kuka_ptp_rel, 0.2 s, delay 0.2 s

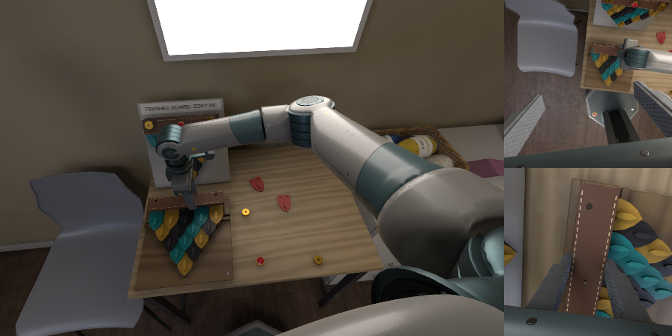R joints 71 14 -94 85 -108 81 -2, 598 -3 94, 0 -1 -100, -97 25 0, 47. L joints 143 20 -124 71 -42 98 -141, 611 171 690, 0 0 -100, 0 -100 0, 128. Torso joints 828. Base. Head -21 50. Camera 129 -27 769, 59 -24 -77, -37 -93 0

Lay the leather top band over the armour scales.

R: PTP_REL {A1 -0.01, A2 0.05, A3 -0.03, A4 0.02, A5 -0.01, A6 -0.03, A7 -0.01}
R: GRIP(37.4)
